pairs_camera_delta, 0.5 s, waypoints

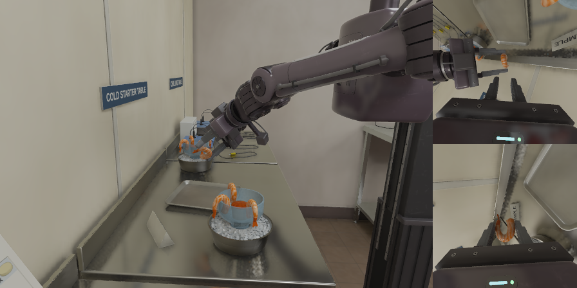R -36 22 867, -70 66 -26, 52 73 45, 44. L -19 -24 796, -52 36 78, -59 51 -63, 26. Base. Camera 435, 2 -97 -25

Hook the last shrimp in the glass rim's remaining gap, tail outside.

R: position x=-9 y=-17 z=-11 rotation rx=-12.6 ry=+16.7 rz=-0.7 grip=-2 | L: position x=+0 y=+0 z=-1 rotation rx=+0.2 ry=-0.1 rz=+0.1 | base forward=+0 left=+0 turn_left=+0.0
